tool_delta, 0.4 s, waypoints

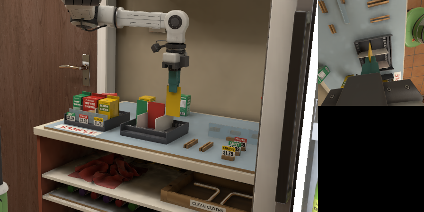R 60 258 1428, 0 100 0, -49 0 -87, 3. Base. Camera 436, 1 22 98, 100 -4 0

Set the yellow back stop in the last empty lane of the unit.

R500500535500499500497 B500500500
